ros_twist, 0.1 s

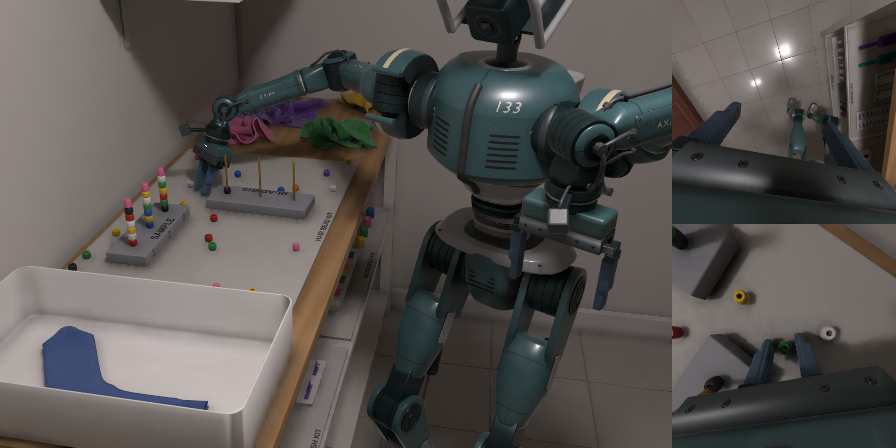R 174 -722 29, 37 -9 -92, -23 -97 0, 29. L 428 311 278, 0 0 -100, 0 -100 0, 110. Base. Camera 1280 626 805, -69 -57 -46, -64 77 1

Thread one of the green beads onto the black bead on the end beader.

right_twist: {linear: {x: -0.004, y: 0.009, z: 0.002}, angular: {x: 0.00, y: 0.00, z: 0.00}}
right_gripper: {position: 0.007}
left_twist: {linear: {x: 0.000, y: 0.000, z: 0.000}, angular: {x: 0.00, y: 0.00, z: 0.00}}
left_gripper: {position: 0.110}
cmd_vel: {linear: {x: 0.000, y: 0.000}, angular: {z: 0.00}}
